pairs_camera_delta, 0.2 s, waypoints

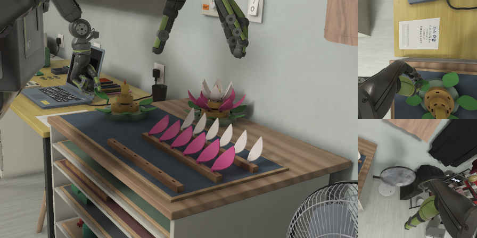R 28 -107 711, -3 96 29, 100 1 8, 96, tips 15 -12 123, 21 106 124, 4 106 125, -13 107 122, -28 104 102. L -286 -98 1667, 61 79 3, 73 -55 -41, 0, tips 15 -39 124, 23 -52 125, 6 -51 124, -10 -42 56, -22 -42 51. Base. Camera 493, 4 -95 -29

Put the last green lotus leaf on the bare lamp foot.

R: position x=+0 y=+0 z=+0 | L: position x=+0 y=+3 z=+1 rotation rx=+0.5 ry=+0.9 rz=-1.1 thumb thumb_x=+2 thumb_y=-14 thumb_z=-5 index index_x=-2 index_y=+7 index_z=-3 middle middle_x=-1 middle_y=+7 middle_z=-4 ring ring_x=+0 ring_y=+0 ring_z=+0 little little_x=+0 little_y=+0 little_z=+0 | base forward=+0 left=+0 turn_left=+0.0
